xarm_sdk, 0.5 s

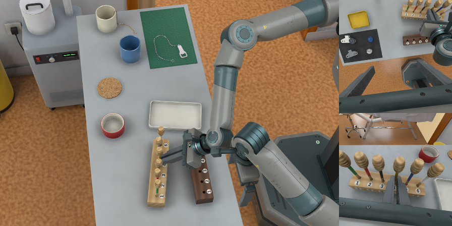R 784 109 82, 69 -16 -70, -23 -97 0, 7. L 593 321 301, 0 0 -100, 0 -100 0, 128. Camera 922 889 1670, -10 -52 -85, -99 17 2
right.set_servo_cartesian([784.1, 108.5, 81.8, -179.9, -45.3, -13.5])
right.set_gripper_position(44)
left.set_servo_cartesian([593.4, 320.9, 300.7, 179.9, 0.1, 0.0])
left.set_gripper_position(850)

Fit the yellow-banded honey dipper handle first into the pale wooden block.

right.set_servo_cartesian([784.3, 108.6, 78.5, -179.9, -45.3, -13.5])
right.set_gripper_position(130)
left.set_servo_cartesian([593.3, 321.0, 300.8, 180.0, 0.1, 0.0])
